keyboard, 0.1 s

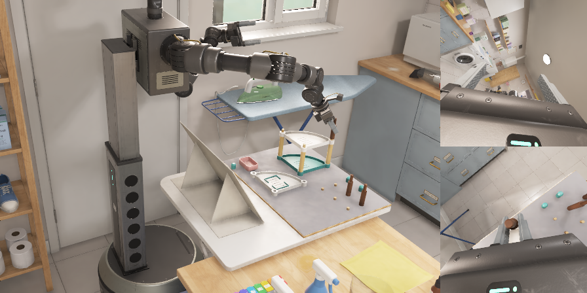R 523 912 1838, 56 83 4, 8 0 -100, 18. L 188 612 2192, 95 -20 -22, -28 -84 -46, 110. Base. Camera 2010, 2 48 87, 100 -4 0

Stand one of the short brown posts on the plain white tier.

R> f2 x18
